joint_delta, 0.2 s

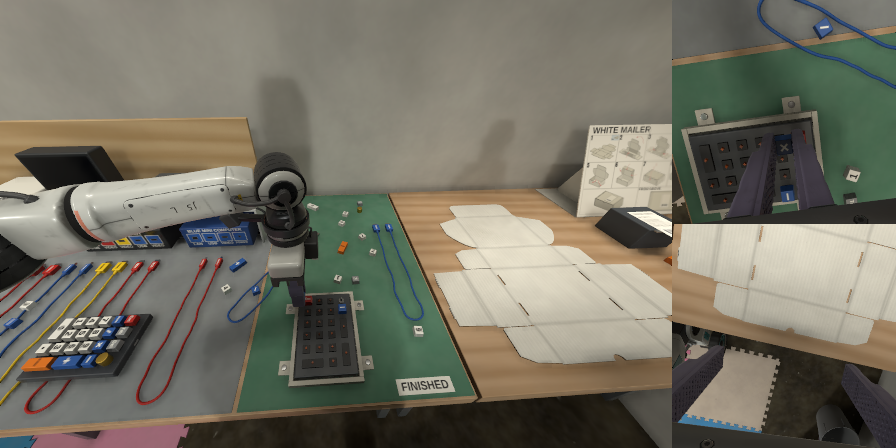R joints 33 126 -26 97 121 -98 -9, 257 -562 271, 0 0 -100, 0 -100 0, 128. L joints 91 17 -89 97 -89 92 -15, 426 24 76, 0 1 -100, 100 -8 0, 18. Torso joints 297. Base. Head -8 39. Camera 155 -13 477, 77 -11 -63, -14 -99 0

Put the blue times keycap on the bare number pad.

R500500501499501500500500 L492432496464489489529482 B500500500
